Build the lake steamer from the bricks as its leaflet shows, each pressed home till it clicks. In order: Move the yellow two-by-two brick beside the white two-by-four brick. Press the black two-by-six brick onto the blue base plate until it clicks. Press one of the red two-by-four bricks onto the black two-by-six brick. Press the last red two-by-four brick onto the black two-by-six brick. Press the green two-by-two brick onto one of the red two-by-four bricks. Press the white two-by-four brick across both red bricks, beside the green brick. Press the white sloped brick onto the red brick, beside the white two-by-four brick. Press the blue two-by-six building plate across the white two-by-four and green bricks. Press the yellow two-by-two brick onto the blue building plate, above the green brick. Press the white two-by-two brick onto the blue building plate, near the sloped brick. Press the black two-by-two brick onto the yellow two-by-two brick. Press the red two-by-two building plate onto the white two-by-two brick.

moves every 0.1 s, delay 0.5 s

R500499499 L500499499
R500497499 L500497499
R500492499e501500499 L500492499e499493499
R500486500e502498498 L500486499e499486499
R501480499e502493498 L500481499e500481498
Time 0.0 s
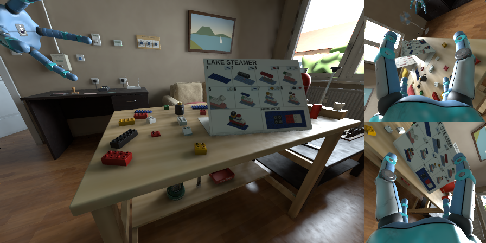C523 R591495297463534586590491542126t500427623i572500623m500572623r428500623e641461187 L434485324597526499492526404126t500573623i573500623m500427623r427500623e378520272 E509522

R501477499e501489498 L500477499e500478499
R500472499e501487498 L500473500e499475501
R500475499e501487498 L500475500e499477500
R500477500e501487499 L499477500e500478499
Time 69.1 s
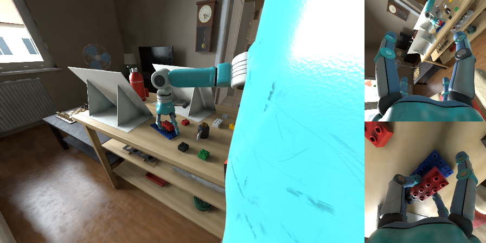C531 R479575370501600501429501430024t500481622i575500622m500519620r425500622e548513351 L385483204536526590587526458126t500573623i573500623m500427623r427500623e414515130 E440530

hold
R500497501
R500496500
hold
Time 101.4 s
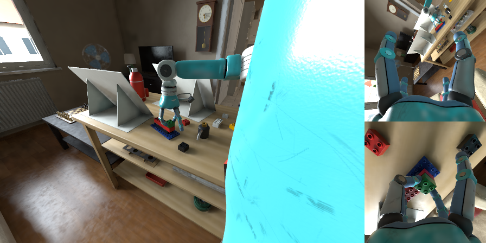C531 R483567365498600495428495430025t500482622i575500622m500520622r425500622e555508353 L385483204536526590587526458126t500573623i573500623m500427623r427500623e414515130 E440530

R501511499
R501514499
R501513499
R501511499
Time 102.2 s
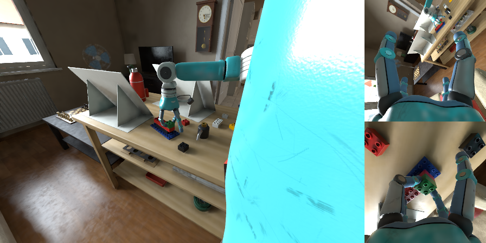C531 R483568366498600496428495431024t500482621i575500622m500520622r425500622e555509353 L385483204536526590587527458126t500573623i573500623m500427623r427500623e414515130 E440530

hold
R501501499t500513493m500480490
Rt500500499m500499500
R501500499t500499500m500501500
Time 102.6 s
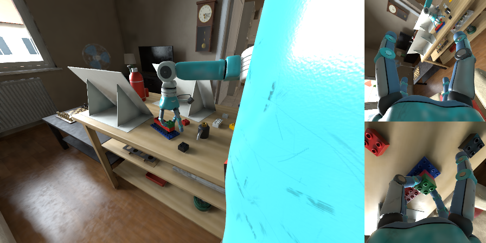C531 R483568366498600495428495431025t500482621i575500622m500520622r425500622e555509352 L385483204536526590587526458126t500573623i573500623m500427623r427500623e414515130 E440530

Rt500498500m500502500
Rt500497500m500503500
Rt500492500i506500497m500507500r494500497
R500499500t500491501i512500494m500508500r489500494
Ri513500492m500506500r486500492
R501497500499501499500i511500493m500503501r488500492
R505487499494505496500i506500495r489500492
R511477499490511493500i505500496r492500494
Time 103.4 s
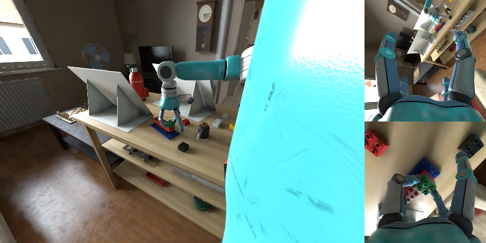C531 R483568365498600495428495431031t500479622i575500622m500523622r425500622e555509352 L385482204536526590587526458126t500573623i573500623m500427623r427500623e414515130 E440530

R519471502493518493500i505500496
R527471507498524494500
R534479511502527496500r499500499e529488498
R538490515504527498500
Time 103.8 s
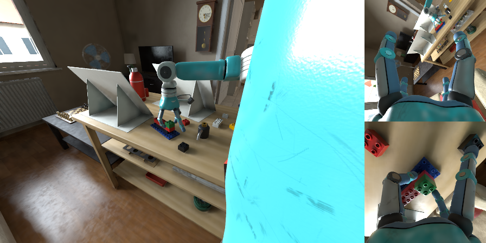C531 R483568365499600494428495431046t500471623i587500616m500530623r412500615e555509352 L385482204536526590587526458126t500573623i573500623m500427623r427500623e414515130 E440530

R540497517505527501500i503500497
R541498517506527503500
R544497517504527505500i504500497r498500498
R547496516501526506500
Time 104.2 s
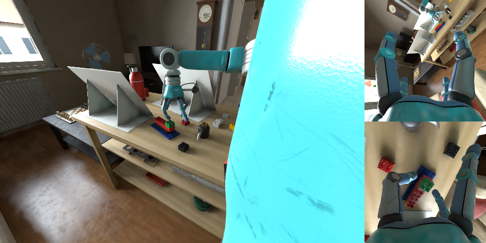C531 R491557366506599484412497452047t500470623i590500614m500530623r404500609e559503354 L385483204536526590587526458126t500573623i573500623m500427623r427500623e414515130 E440530

R549497516499525506500
R550499515497524505500i503500497
R550504514495523502500i503500497
R547510515494522500500i503500497
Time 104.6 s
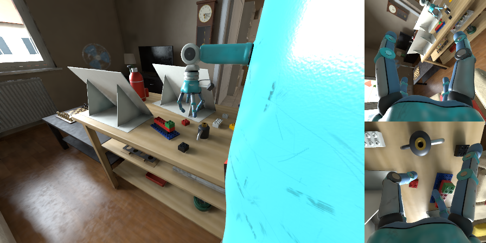C531 R508555374499600490400499492047t500470623i590500614m500530623r405500610e576498350 L385483204536526590587526458126t500573623i573500623m500427623r427500623e414515130 E440530

R540516519494519496500i502500498
R532520521495515493500
R520518522497508491500
R510513521499503491500i502500498
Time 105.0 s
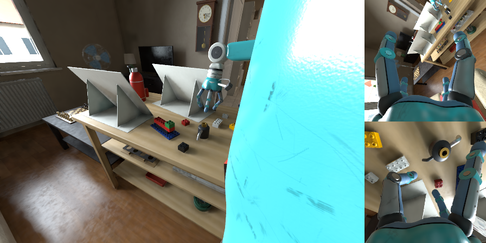C531 R529554381487599491405490531047t500470623i593500611m500530623r405500610e593493342 L385483204536526590587526458126t500573623i573500623m500427623r427500623e414515130 E440530

R503506513500501494500i502500498
R501501504
hold
hold
